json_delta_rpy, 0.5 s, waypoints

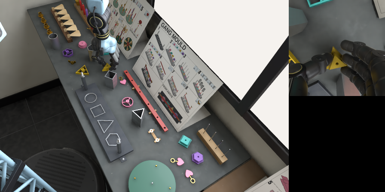R 570 -194 49, 1 -4 -100, 17 -98 5, 17, tips 0 -20 175, 30 15 177, 0 20 178, -30 20 178. Camera -172 -514 905, 57 9 -82, 23 -97 6

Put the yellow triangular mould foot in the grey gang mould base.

{"arm": {"position": {"x": -33.4, "y": -11.7, "z": 75.5}, "rotation": {"roll": -0.4, "pitch": 0.0, "yaw": -6.1}, "grip": 0.01, "thumb": {"thumb_x": 0.0, "thumb_y": 5.5, "thumb_z": -1.9}, "index": {"index_x": 0.0, "index_y": -0.4, "index_z": -0.2}, "middle": {"middle_x": 0.0, "middle_y": -7.5, "middle_z": -2.1}, "ring": {"ring_x": 0.0, "ring_y": -5.4, "ring_z": -1.9}}}
